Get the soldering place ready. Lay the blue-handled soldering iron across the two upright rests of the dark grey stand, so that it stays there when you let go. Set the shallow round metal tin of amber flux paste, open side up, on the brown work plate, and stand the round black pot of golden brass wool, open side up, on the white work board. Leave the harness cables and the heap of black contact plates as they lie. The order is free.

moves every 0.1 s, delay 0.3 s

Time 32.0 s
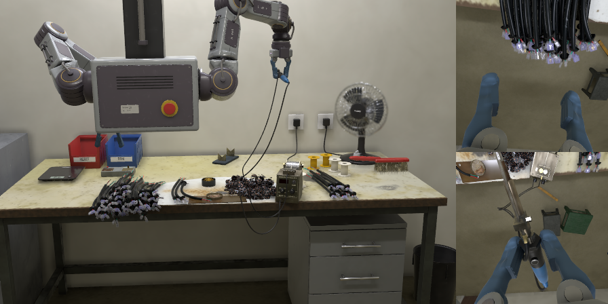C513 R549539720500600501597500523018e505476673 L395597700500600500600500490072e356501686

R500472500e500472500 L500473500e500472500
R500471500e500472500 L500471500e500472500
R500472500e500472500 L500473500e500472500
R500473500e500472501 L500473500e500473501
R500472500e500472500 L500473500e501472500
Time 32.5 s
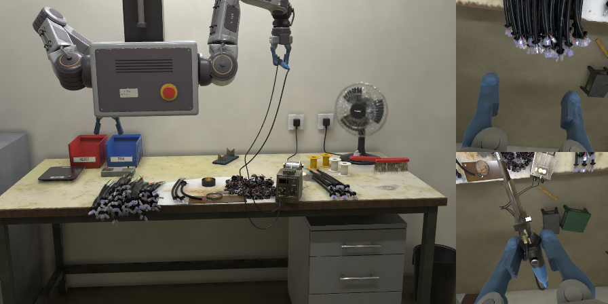C513 R549527720500600501597500523018e505465673 L395586700500600500600500490072e356490685

R500473500e500473500 L500473500e500472500
R500473500e500473500 L500473500e500473500
R500472500e500473500 L500472500e500473500
R500471500e500472500 L500471500e500472500
R500470500e500472500 L500471500e500471500
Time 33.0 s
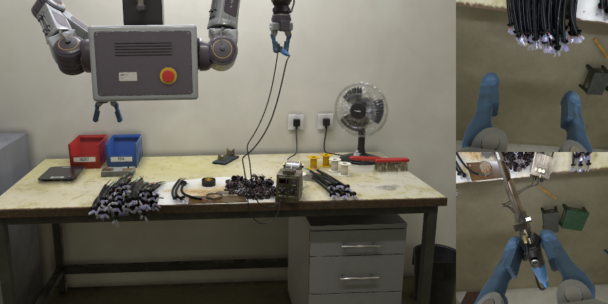C513 R549516720500600501597500523018e505453673 L395575700500600500600500490072e356478686

R500472500e500472501 L500473500e500473501
R500472500e500472500 L500472500e500472500
R500472500e500472500 L500472500e500472500
R500473500e500472500 L500472501e500472500
R500473500e500472500 L500473500e500473501
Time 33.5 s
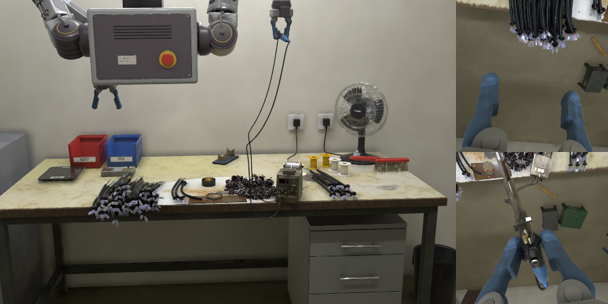C513 R549505720500600501597500523018e505442673 L395563700500600500600500490072e356467686

R500472500e500472500 L500472500e500472501
R500471500e500472500 L500472500e501472500
R500471500e500472500 L500472500e500472500
R500472500e500473500 L500473500e501473501
R500474500e500473501 L500475500e501474502
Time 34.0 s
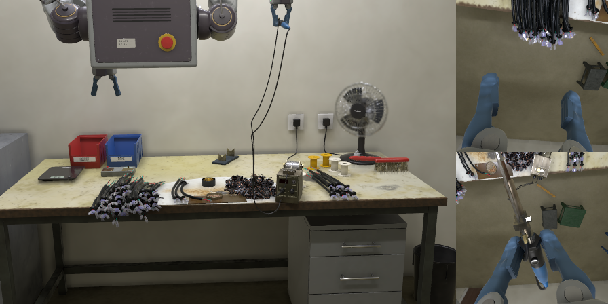C513 R548493720500600501597500523018e505430673 L395551700500600500600500490072e356455685

R500478500e499474503 L501479500e501477504
R500483500e499479503 L500483500e501482504
R500488500e499486502 L500489500e501487502
Re500493500 L500494500e500493500
R500497500 L500497500
